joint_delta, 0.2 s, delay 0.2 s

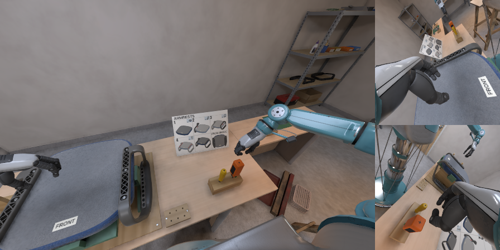R joints 48 79 -62 98 118 -66 -82, 354 -371 307, 0 0 -100, 5 100 0, 5, tips 17 33 106, 18 62 108, 7 43 74. L joints 70 77 -72 94 116 -65 -58, 424 370 386, 0 0 -100, -39 92 0, 50, tips 15 -14 124, 21 -79 125, 4 -79 125. Torso joints 494. Base. Head -17 41. Camera 102 -26 787, 72 -22 -66, -30 -95 0

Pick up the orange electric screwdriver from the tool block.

R501500500503498501504499t500501500i500500500m500500500 L499501500497503500496501t500500500i500500500m500500500 B500476499 E500500
